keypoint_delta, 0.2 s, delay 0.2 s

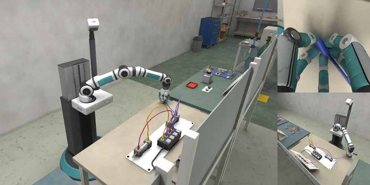R 280 989 1735, -2 99 11, 16 11 -98, 26, tips 0 -26 147, 15 -5 146, 10 14 148, -12 15 147, -16 -5 147. Base. Camera 1009, 2 46 89, 100 -3 0

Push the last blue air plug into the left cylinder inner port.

R501492493499497506498500515t500504499i493502499m498498498r502497498l505502498 B500500500
